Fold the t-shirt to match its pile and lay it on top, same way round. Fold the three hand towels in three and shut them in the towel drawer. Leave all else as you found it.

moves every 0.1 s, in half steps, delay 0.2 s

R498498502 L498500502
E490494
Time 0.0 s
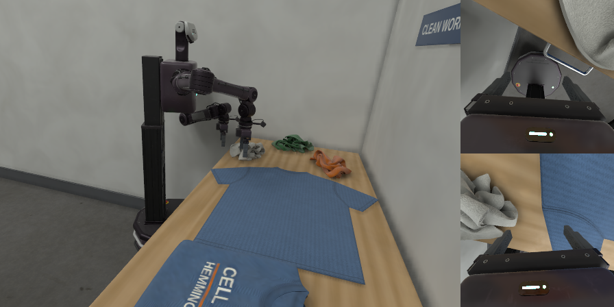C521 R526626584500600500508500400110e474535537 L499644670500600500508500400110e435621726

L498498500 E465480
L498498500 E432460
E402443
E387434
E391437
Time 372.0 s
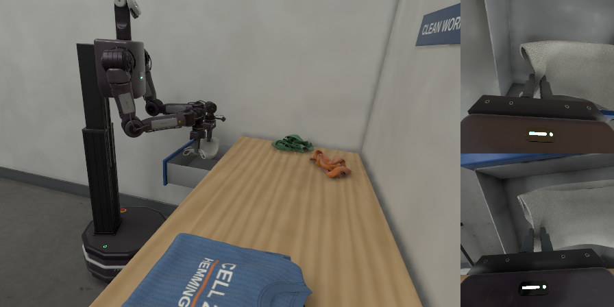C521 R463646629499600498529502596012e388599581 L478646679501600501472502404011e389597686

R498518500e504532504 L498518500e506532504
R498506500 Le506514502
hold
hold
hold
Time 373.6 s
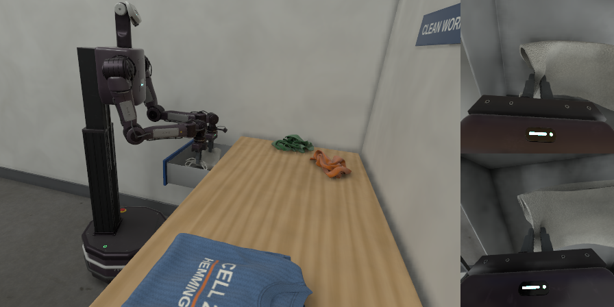C521 R466663627499600499529501596012e390607580 L481663677500600500471500404011e392605681

R498536498 L500536500
R500536498 L500538500
R498536498 L500536500
R498536498 L500536502
R496536496 L498536504
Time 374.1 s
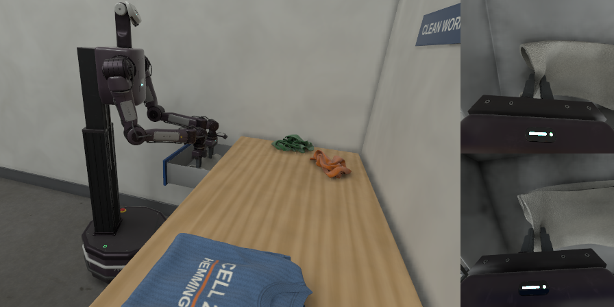C521 R466673626500600500528500596012e391607577 L481674677500600500471500404011e393604677

R496534496 L500532504
R498530494 L500528504
R498522494 L500524504
R496516496 L500518504
R496510498500500500492
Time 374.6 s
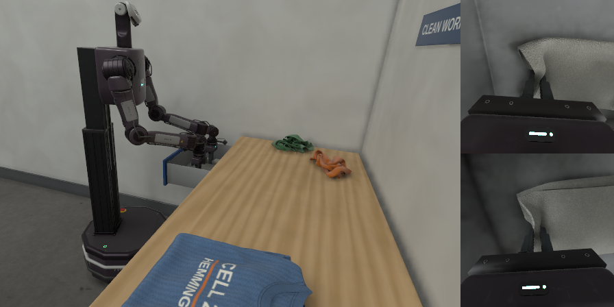C521 R466683625500600500528500596012e394607576 L482683678500600500471500404011e396603675

hold
hold
hold
hold
hold
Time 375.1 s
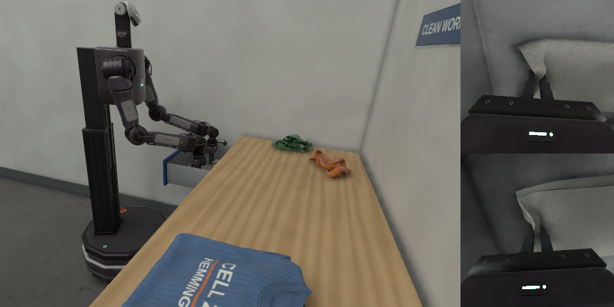C521 R466684625500600500528500596011e394607576 L482684678500600500471500404011e397603675

hold
L496506502
R498506498 L496510502
R496510498 L494512502
R496512498 L494514502
R500500500500500500500 L500498500
R498498500 L496498500
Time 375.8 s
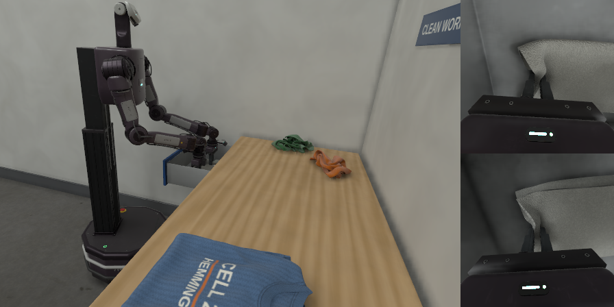C521 R466685625500600501528499596011e394607576 L482685678501600500471500404011e397603675

hold
hold
hold
L496502502
R496502498498500500532 L496502502500500500533
R494500496 L496500506
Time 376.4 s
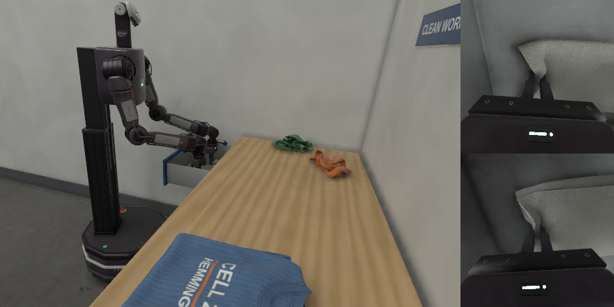C521 R466685625500600501528499596011e394607576 L482684678500600500471500404011e397603675

R495498492 L495500510
R495498488500502502500 L497500512
R495496490 L499498512
R495496492 L501498512
R497496490 L501496510
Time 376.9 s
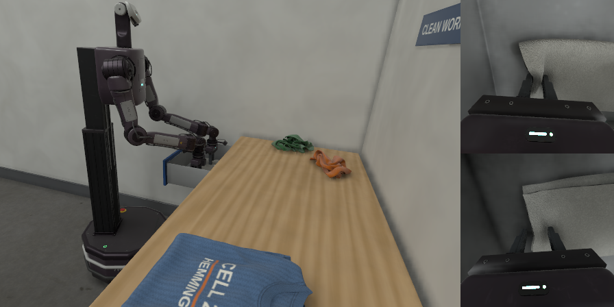C521 R465684623500600500529500596043e393607575 L482684680500600500471500404028e397603676

R497496492 L500496506
hold
hold
hold
R500486498 L500482502502500502500
R500468496 L504464502
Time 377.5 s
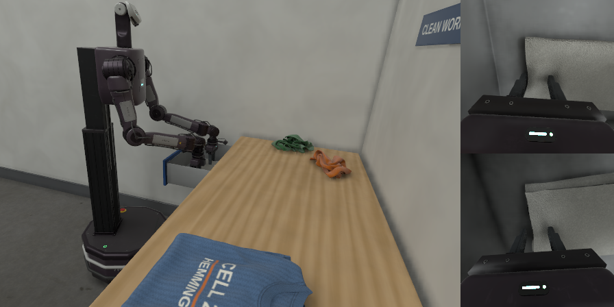C521 R465684621500600500529500596043e392607574 L483684682500600500471500404044e397603676

R500452498 L504450502500500500500
R500442500 L498440500
R498438502 L496436500
R498438502498498500500 L498436500
R498436502 L498436500
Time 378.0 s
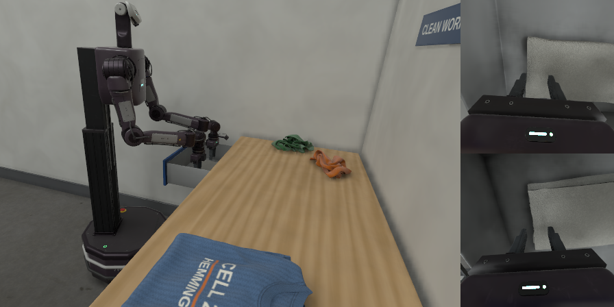C521 R465674621500600500529500596043e389608575 L483674682500600500471500404044e396604679

R498436502500500500500 L498434498
R498438502 L496438498
R498442504 L496444496
R498452504 L496454498
R498464504 L496466498
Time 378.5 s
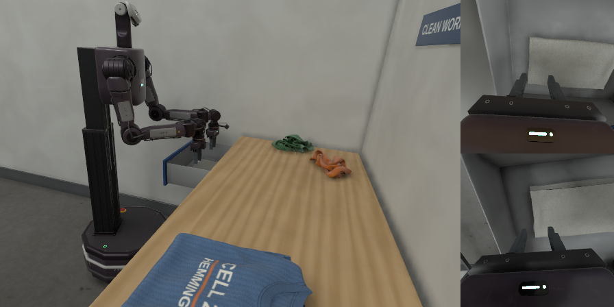C521 R465657622500600500529500596043e386608579 L483656682500600500471500404044e394604684

R498480502 L496482500
hold
R498500498
hold
L498498498
R498492500e504494496 L498492498e508490501
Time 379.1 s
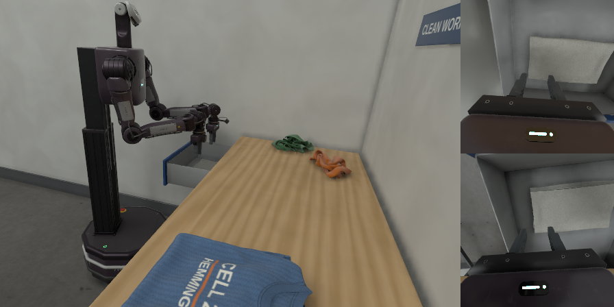C521 R465649622500600499529501596043e386607582 L482649682499600500471500404044e395604686

R498482500e504482496 L498480498e508478501
R498470498e504468498 L498468500e504466498
R498458498e504460500 L498458500e504460498
R498448500e504458504 L498450500e506458500
R498450500e504458504 L498450500e506458500
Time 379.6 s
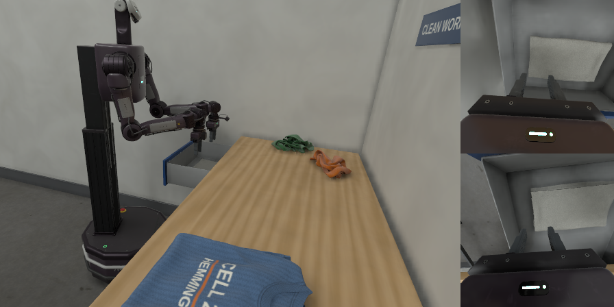C521 R465644622500600499529501596043e386604582 L482643682499600500471500404044e395600687

R498454500e504458502 L498454500e504458500
R498458498e504458502 L498456500e504458498
R498458498e504458502 L498458500e504458498
R498458500e504458500 L498458500e504458498
R498458500e504458500 L498458498e504458498
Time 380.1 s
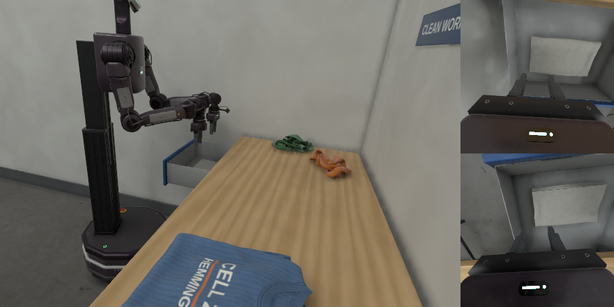C521 R465631622500600499529501596043e386592582 L482631682499600500471500404044e395588687

R498460500e504458500 L498458498e504458498
R498460500e504458500 L498460500e504458496
R498460498e504458500 L498460500e504458496
R498458498e504458502 L498458498e504458498
R498458498e504458502 L498458498e504458498
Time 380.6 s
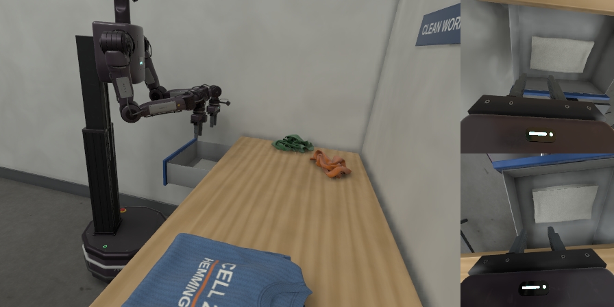C521 R465619623500600499529501596043e386581582 L482619682499600500471500404044e395577687

R498460500e504458500 L498460500e504458496
R498468500e504458498 L498466500e502458494
R498478500e504468496 L498478500e502468494
Re504486498 L498490500e504484496
hold
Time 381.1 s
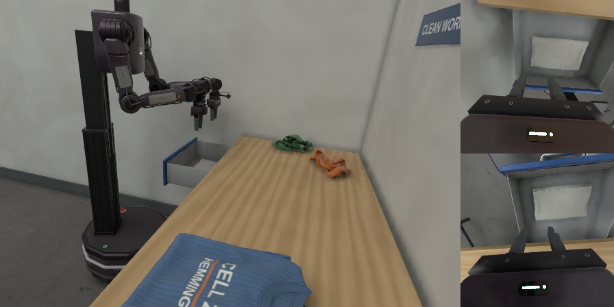C521 R465609623500600499529501596043e386569582 L483609682499600500471500404044e395566687

hold
hold
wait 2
B503497500
B508492500
B513486500
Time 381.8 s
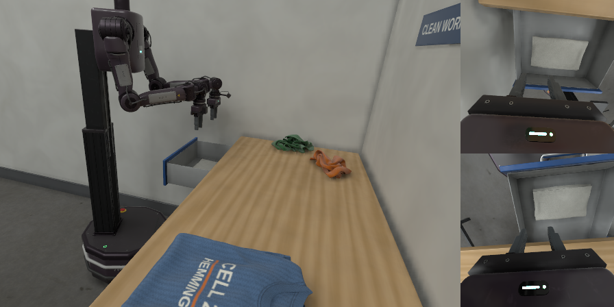C521 R465609623500600499529501596043e386568582 L483609682499600500471500404044e395564687

B519480499
B524474499
L500498494 B529469499
B533465499
B537461499
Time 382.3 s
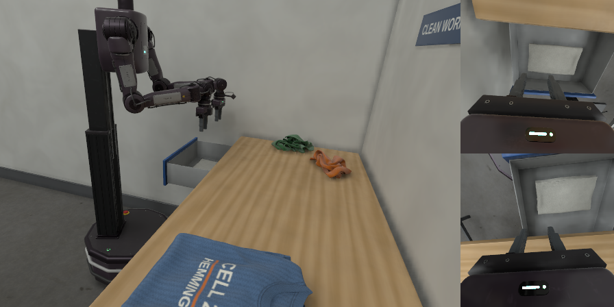C521 R474609615500600499529501596043e395567574 L492609674499600500471500404044e405564678

B540458499
B542455499
B544452498
B547450498
B548450499
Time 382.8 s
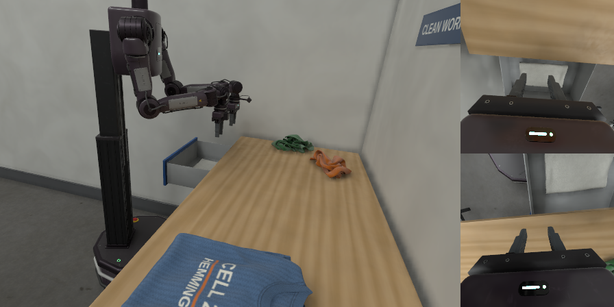C521 R496609594500600499529501596043e417567553 L514609653499600500471500404044e427564658

B548450499
B546450499
B545451498
B544453498
B542455499
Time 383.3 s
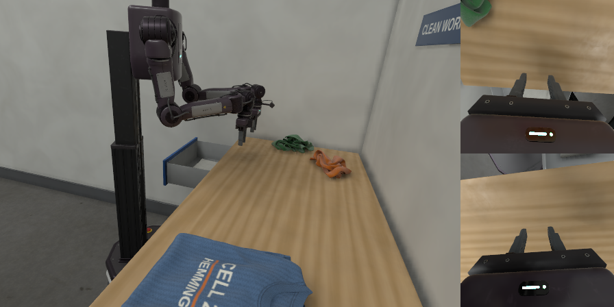C521 R525609567500600499530501595043e445568527 L543609626499600500470500405044e456564632

B539459499
B536463499
B532466499
B527471499
B522476499
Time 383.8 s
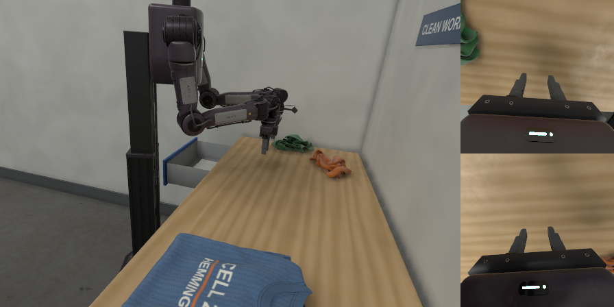C521 R549609543500600500530500595043e469568504 L568609602499600501470500405044e480564609

B517482500
B512487500
B507493500
hold
hold
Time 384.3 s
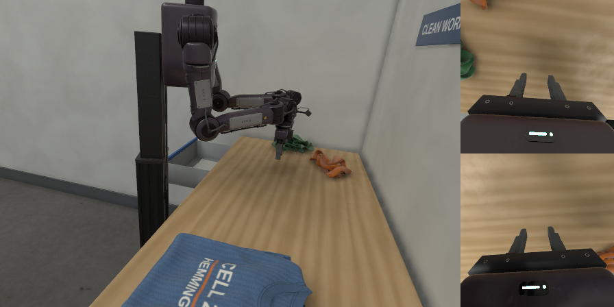C521 R561609531500600500530500595043e481568492 L580609590499600501469500405044e492564598

hold
hold
hold
hold
hold
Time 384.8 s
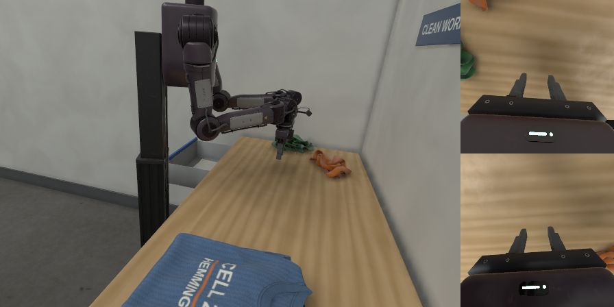C521 R561609532500600499530501595043e482568492 L580609591499600500469500405044e493564597

hold
hold
hold
R498502498 L498502500
R498512498e504512502 L498512498e504512498
